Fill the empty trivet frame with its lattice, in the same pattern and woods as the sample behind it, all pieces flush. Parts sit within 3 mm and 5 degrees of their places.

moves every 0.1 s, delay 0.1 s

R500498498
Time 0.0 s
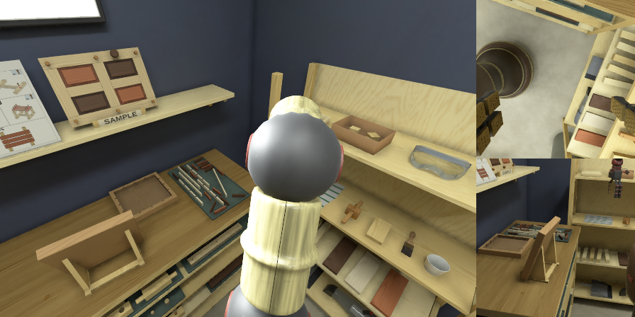C536 R541643398500600501548499588132e517539302

R495499498500498500500
R487499498500495500500
R474498498500490500500
R461498498500485500500
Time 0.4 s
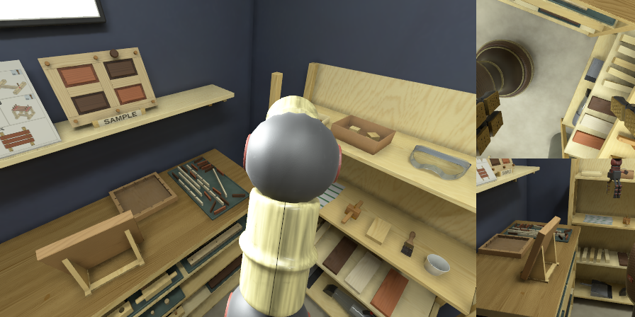C536 R537644398500600500543500590132e516539302

R448498498500480500500
R439498498500476501500
R435498497500475501500
R434499497500475501500
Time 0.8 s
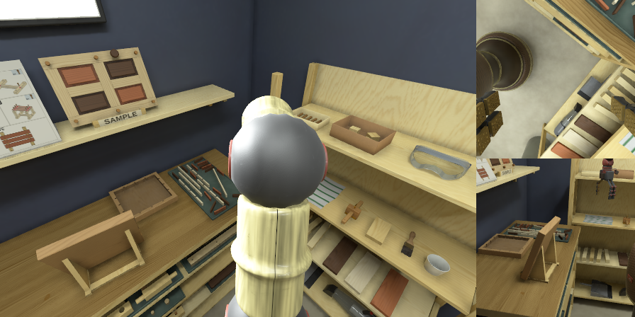C536 R514643398501600500513500599132e511539300

R434499497500474501500
R434498498500474502500
R434498498500474502500
R433498498500474502500
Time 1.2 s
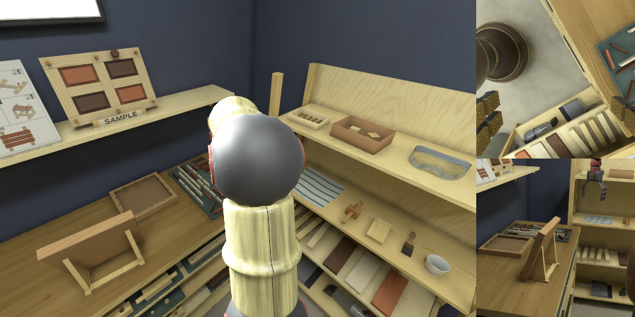C536 R481643397501600500470500595132e504539301

R433498498500474501500
R433498498500475501500
R433499498500475502500
R434499498500474502500
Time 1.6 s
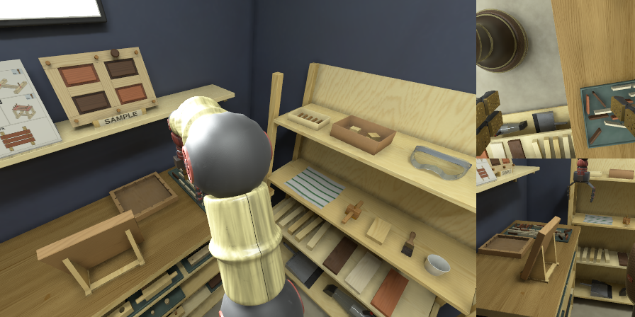C536 R456643397501600500440501580132e498541305

R434499498500474502500
R433498498500475502500
R433498498500475501500
R433498498500474501500
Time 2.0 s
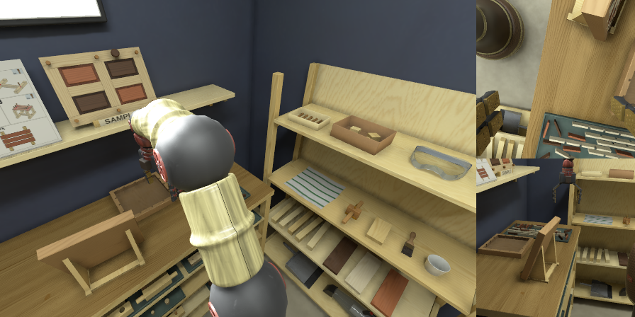C536 R428643396501600500414501552132e486545312

R433499498500474502500
R434499498500474502500
R434499498500474501500
R433499498500475501500
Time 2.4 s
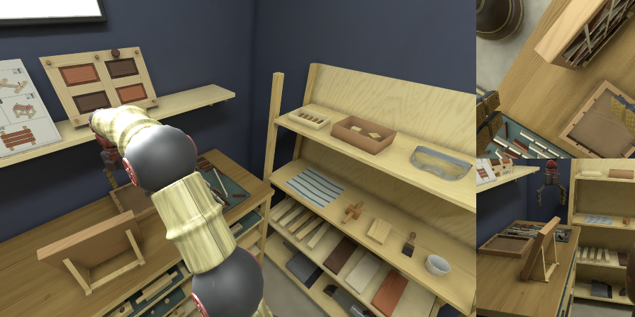C536 R399643396501600500401501515132e471552319

R435499498500476502500
R438499499500476502500
R447501499500479502500
R457506499500483502500
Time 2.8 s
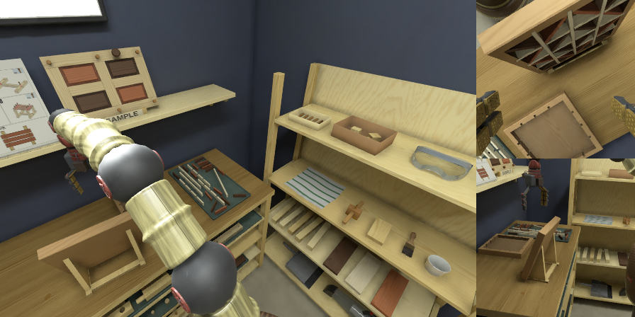C536 R369644395501600499403501476132e450569327

R471509499500488501500
R484510499500493501500
R494507500
hold
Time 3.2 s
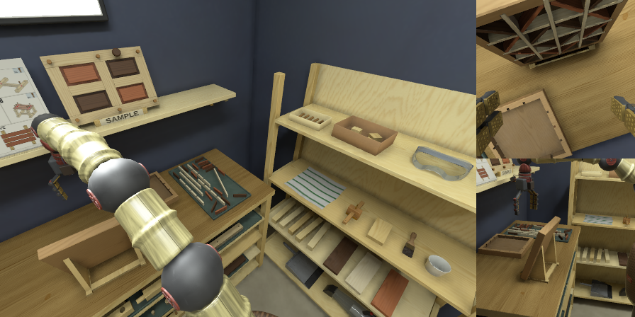C536 R361648395501600499407501464132e444576329

hold
hold
hold
hold
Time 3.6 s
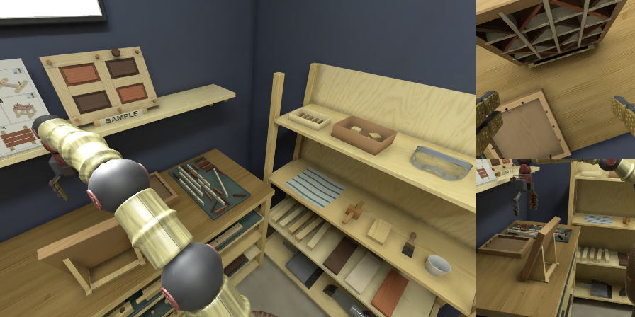C536 R360648395500600499407500464132e443576329

hold
R502497499
hold
R502497498
hold
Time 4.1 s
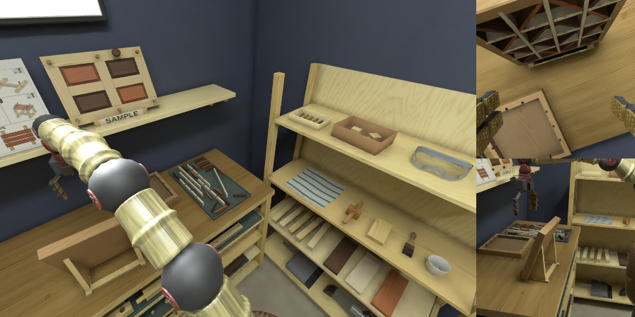C536 R360648395500600499407500464132e443576329

hold
R510497500501504500500
R520495501501510500500
R534492501500518501500
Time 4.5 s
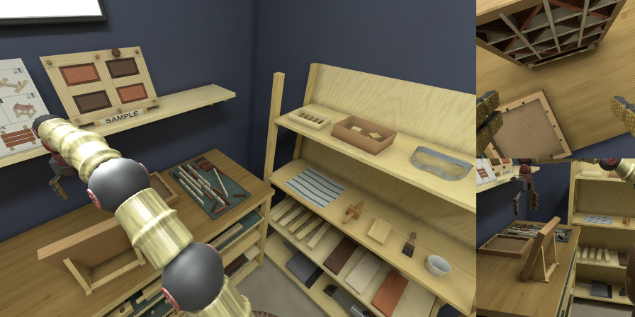C536 R363648395500600500405500468132e447573328

R546492501500525500500
R556494501500531500500
R560497500500535500500
R561500498500536499500
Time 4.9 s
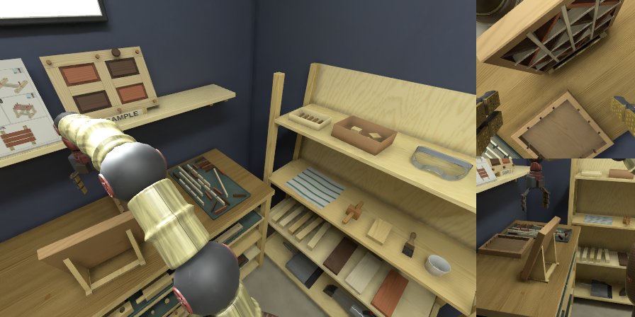C536 R379646396499600500400499501132e457562325

R559502496500536499500
R558506494500536499500
R558508493500536498500
R557509492500536498500
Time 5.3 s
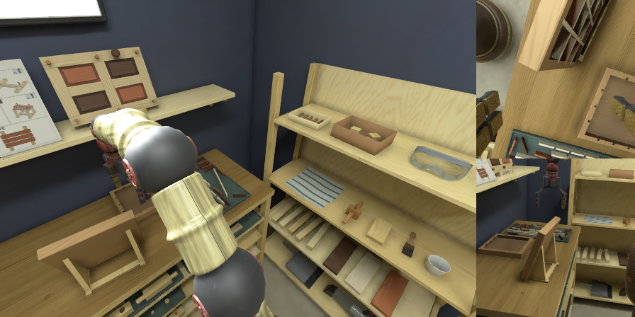C536 R405648395499600500415499553132e473552318

R556511491500536499500
R555513490500536499500
R555513489499536499500
R554514489499537499500
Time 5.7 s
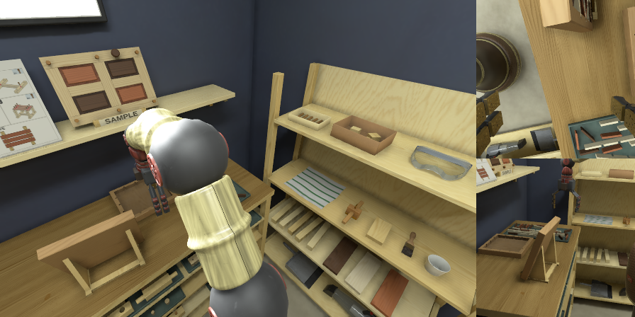C536 R428653392499600501456499590132e485546311

R554515489500537499500
R553516489500536498500
R553516488500535498500
R551515489500535499500
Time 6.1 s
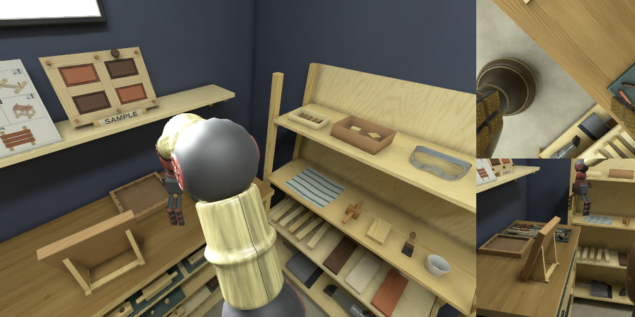C536 R454661387500600500517500599132e497542304

R549514490500533499500
R542511491500528499500
R533509493500522499500
R523506495500515499500
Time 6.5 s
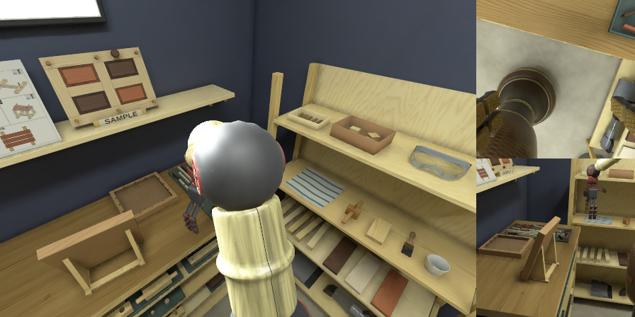C536 R472667384499600500556500583132e501542301

R515503496500510499500
R507500497500505499500
hold
hold
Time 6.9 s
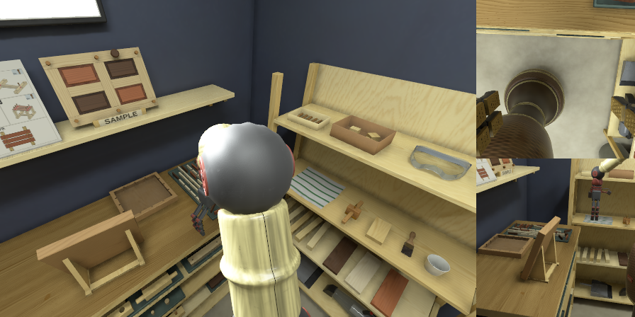C536 R479670382500600500570500572132e503542300

hold
R501498499
hold
B501498500
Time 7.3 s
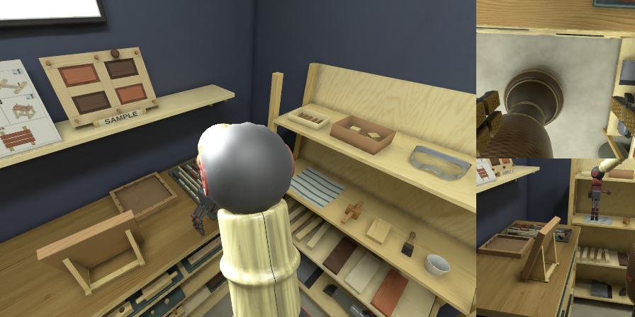C536 R479669383500600500569500572132e503542300

B505491500
B510481500
B516472501
B521463501
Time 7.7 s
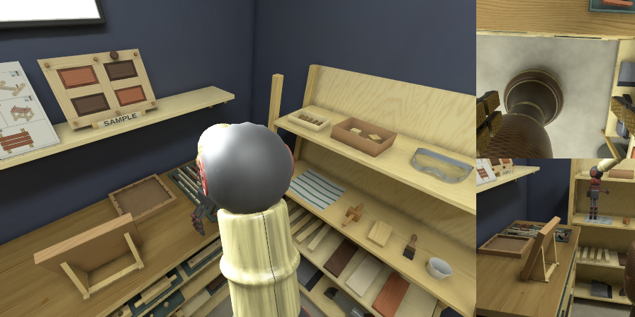C536 R479669384500600500569499572132e503542302

B525455500
B527449500
B530445501
B532442501
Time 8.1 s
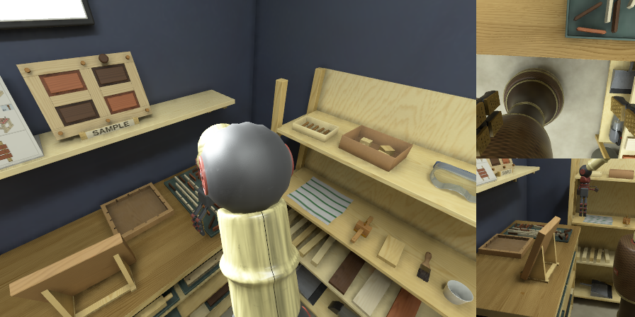C536 R479670383500600500569500572132e503542297

B532441501
B532442501
B530445501
B528450500
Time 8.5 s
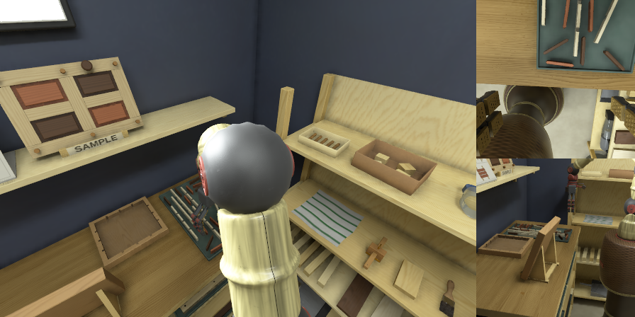C536 R479670382500600500569500572132e503542296

B525456500
B521463500
B516471501
B510480501
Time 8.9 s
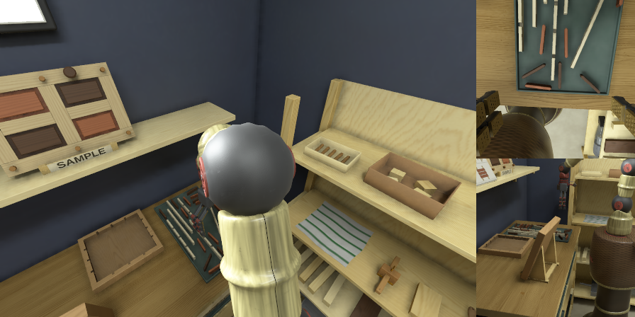C536 R479670381500600500569500572132e503541297

B505490500
hold
hold
hold
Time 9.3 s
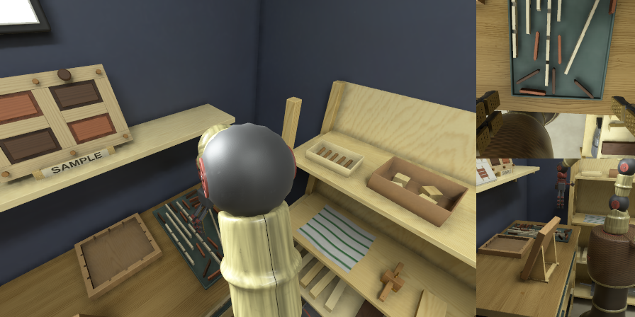C536 R479669382500600500569500572132e503541299

hold
hold
hold
hold
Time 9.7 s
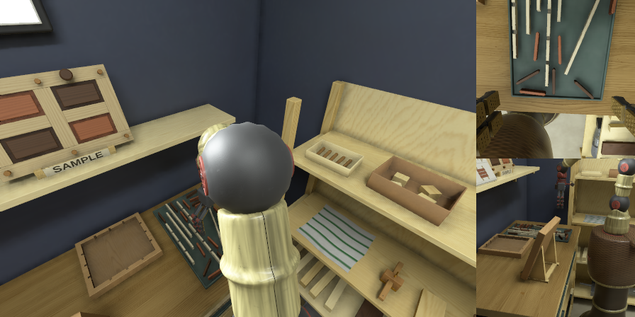C536 R479670383500600500569500572132e503542300

hold
hold
R495492502500501500460
R488486506500502500460
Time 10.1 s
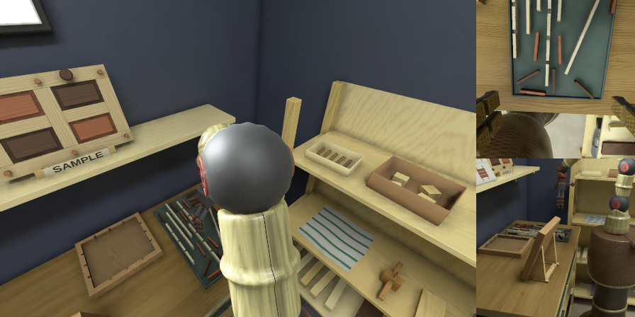C536 R478668383500600500570500572132e503541300

R476487511500504500460
R468493514500505500500
R471497513501504500500
R480498509501503501460
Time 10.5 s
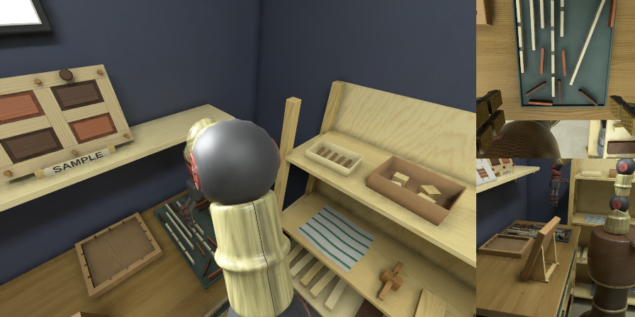C536 R467665389501600500574499567121e499543305

R492497503501502501460
R499497499500501501460
R501498498500500501460
R501499499500500501460
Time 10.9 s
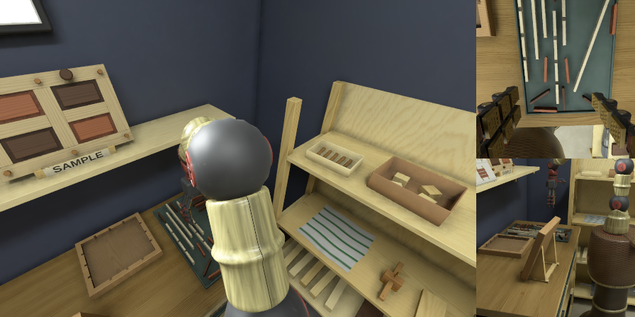C536 R464665390500600500575500566084e498543306

R500499499501500500460
R500498499501500500460
R500498498500500500460
R501498498500500500463
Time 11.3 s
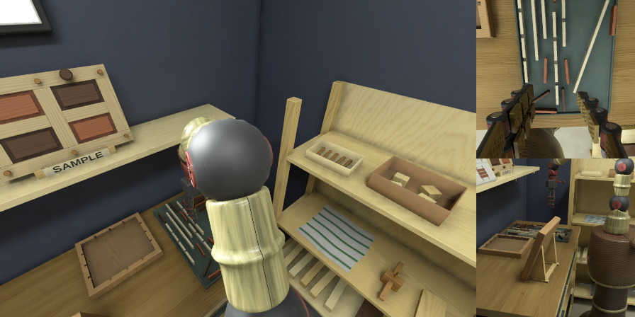C536 R464665390500600500575500566048e498543306

hold
hold
hold
R500498498
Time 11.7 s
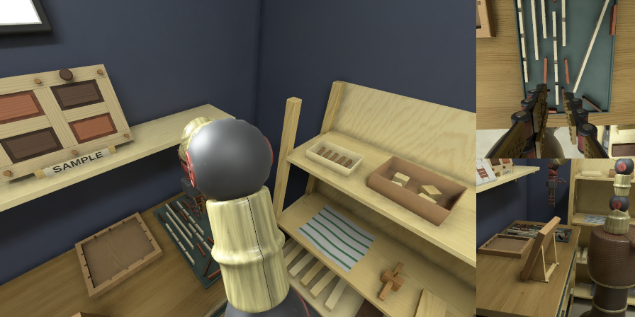C536 R464665390500600500575500566020e498543306

R500498497
hold
hold
hold
R500500499
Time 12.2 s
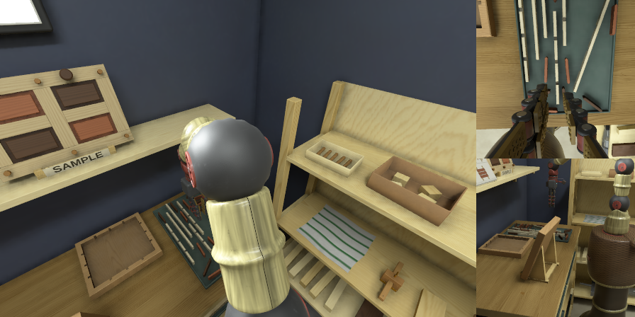C536 R464665390500600500575500566020e498543306

R500504499e499507503
R501511499e499514502
R501518498e499520502
R500523498e498522504
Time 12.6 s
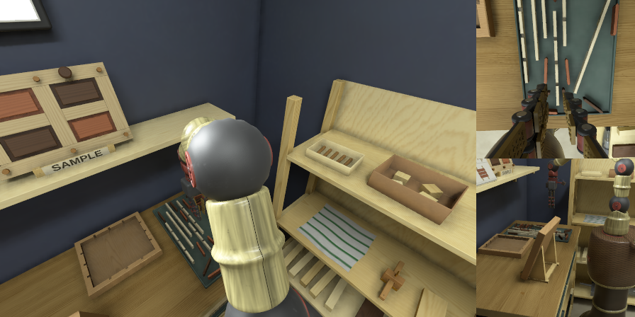C536 R464665390500600500575500566020e498543306

R500523498e498522504
R501520499e499521503
R501518499e499521502
R501518498e499521502
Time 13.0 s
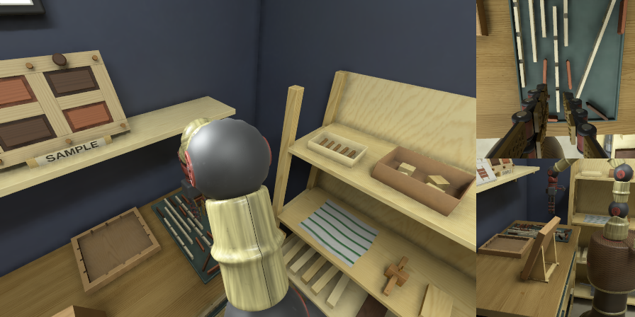C536 R464667390500600500575500566020e498543307

R500518498e499521502
R500518499e499521502
R500518499e499521502
R501518499e499521502
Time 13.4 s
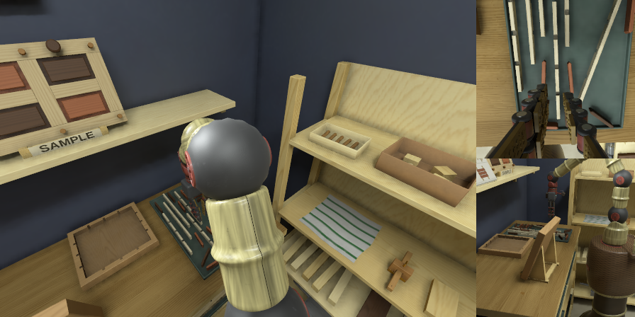C536 R464667390500600500575500566020e498545307

R501518498e499521502
R500518498e499521502
R500517498e499520501
R500514499e500519500
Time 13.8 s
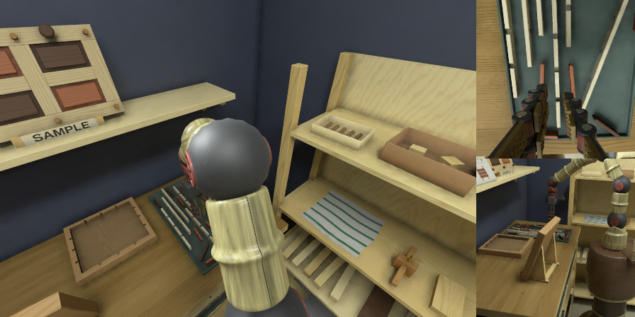C536 R464667390500600500575500566020e498545306

R501508499e500515499
hold
hold
hold
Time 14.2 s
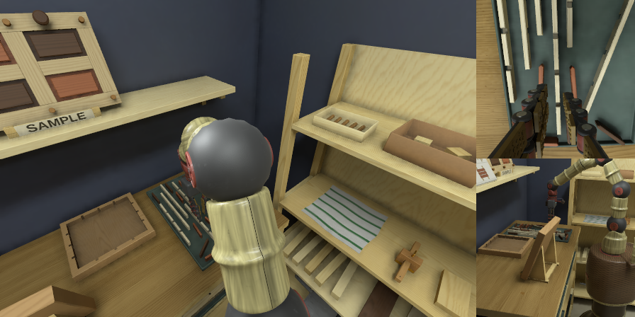C536 R464665390500600500575500566020e498543306

hold
hold
R501506498500500500493
R502513498
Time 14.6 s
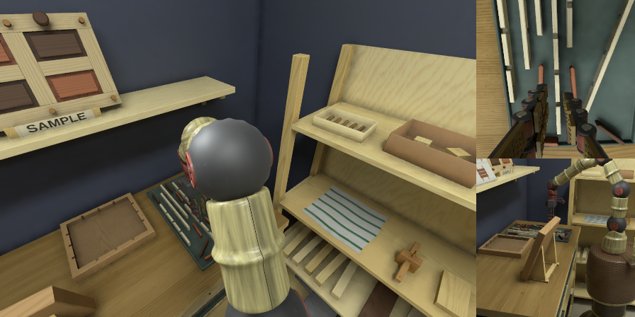C536 R464665390500600500575500566020e498543306

R502522499
R502526499
R501522499
R501514498500500501500
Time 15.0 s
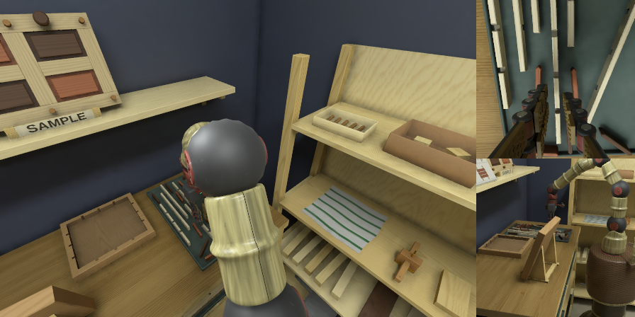C536 R465674390500600500575500566017e496545310

R501506498
hold
hold
hold
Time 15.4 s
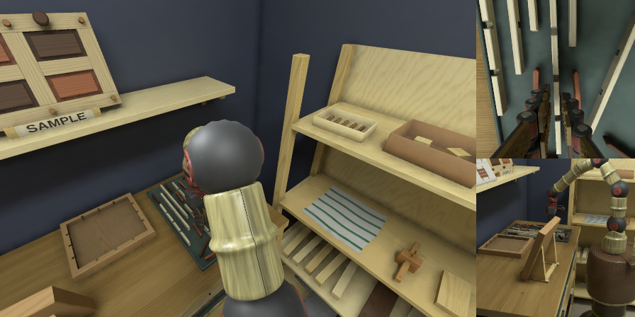C536 R465679389500600500575501566013e496547312

hold
hold
R500498500
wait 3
R501502498
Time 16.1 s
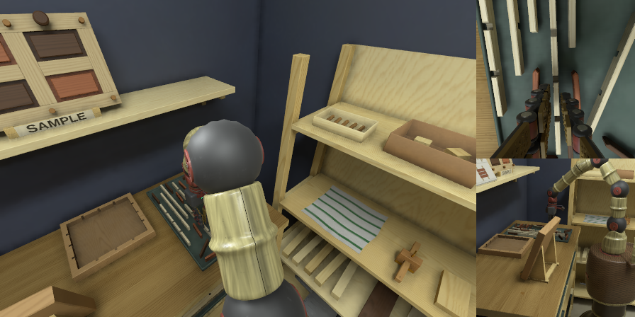C536 R465679390500600500575501566013e496547312

R501506498501499499500
R501508498
R500507498500500500500
R501506498
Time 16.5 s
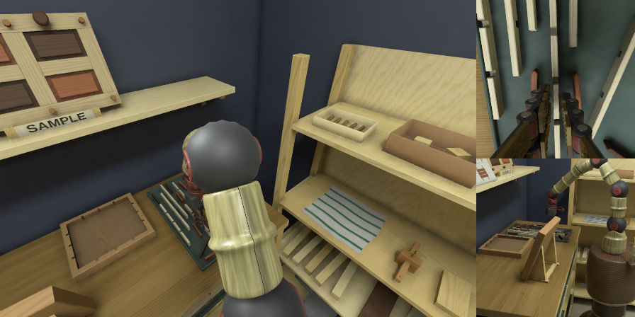C536 R465682390500600500575499566013e495547313

R501506499
hold
R500500498
hold
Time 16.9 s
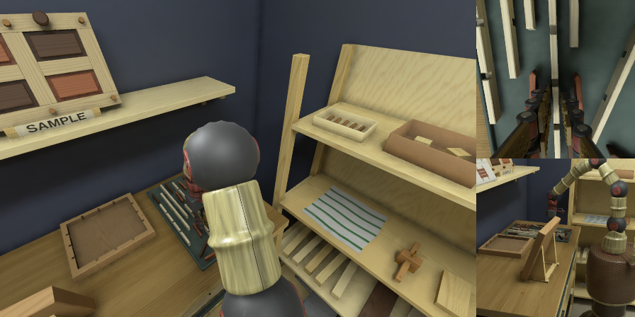C536 R465684390500600500575500566013e495548315

hold
R501498499500500500487
hold
hold
hold
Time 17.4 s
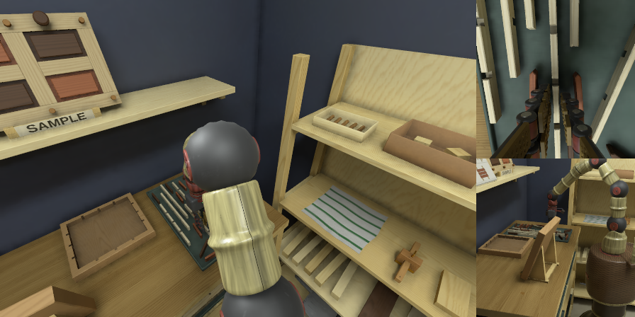C536 R465684390500600500575500566012e495548315

hold
hold
R500497499
R500492499
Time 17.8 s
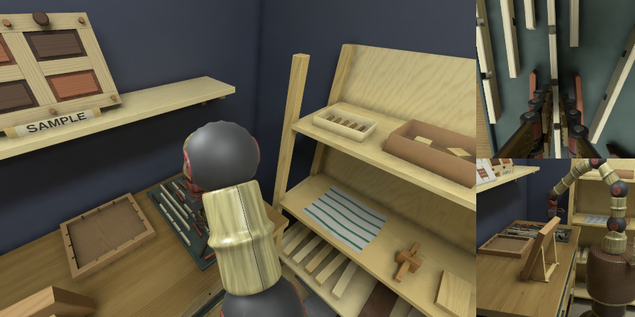C536 R465684390500600500575500566007e495548315

R500485499
R500480499
R500480499
R495482499500497500500
